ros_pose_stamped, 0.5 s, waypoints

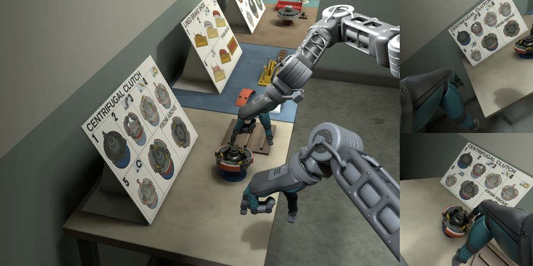R 439 -247 91, 2 12 -99, 100 -5 2, 65, tips 15 -8 124, 15 101 125, 6 43 74, -10 41 66. L 469 118 159, 0 1 -100, -95 30 0, 56, tips 15 2 124, 15 -95 126, 6 -44 74, -10 -40 66. Base. Camera 656 793 802, -6 -84 -55, -100 7 1
right_pose: {position: {x: 0.4386, y: -0.2465, z: 0.0913}, orientation: {x: -0.722, y: -0.689, z: -0.051, w: 0.038}}
right_gripper: {position: 0.0649}
right_thumb: {thumb_x: 0.0149, thumb_y: -0.0078, thumb_z: 0.1242}
right_index: {index_x: 0.0153, index_y: 0.1011, index_z: 0.1249}
right_middle: {middle_x: 0.0064, middle_y: 0.0432, middle_z: 0.0739}
right_ring: {ring_x: -0.0097, ring_y: 0.0406, ring_z: 0.0659}
left_pose: {position: {x: 0.4690, y: 0.1181, z: 0.1591}, orientation: {x: -0.592, y: 0.806, z: 0.002, w: 0.001}}
left_gripper: {position: 0.0559}
left_thumb: {thumb_x: 0.0153, thumb_y: 0.0017, thumb_z: 0.1240}
left_index: {index_x: 0.0149, index_y: -0.0950, index_z: 0.1256}
left_middle: {middle_x: 0.0062, middle_y: -0.0435, middle_z: 0.0744}
left_ring: {ring_x: -0.0098, ring_y: -0.0402, ring_z: 0.0661}
base: {forward: 0.0000, left: 0.0000, turn_left: 0.000}

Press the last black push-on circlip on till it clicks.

right_pose: {position: {x: 0.4376, y: -0.2448, z: 0.0816}, orientation: {x: -0.710, y: -0.703, z: -0.040, w: 0.032}}
right_gripper: {position: 0.0654}
right_thumb: {thumb_x: 0.0149, thumb_y: -0.0080, thumb_z: 0.1249}
right_ring: {ring_x: -0.0096, ring_y: 0.0406, ring_z: 0.0660}
left_pose: {position: {x: 0.4690, y: 0.1176, z: 0.1594}, orientation: {x: -0.592, y: 0.806, z: 0.002, w: 0.001}}
left_middle: {middle_x: 0.0063, middle_y: -0.0435, middle_z: 0.0745}
left_ring: {ring_x: -0.0098, ring_y: -0.0402, ring_z: 0.0658}
base: {forward: 0.0001, left: 0.0000, turn_left: 0.000}
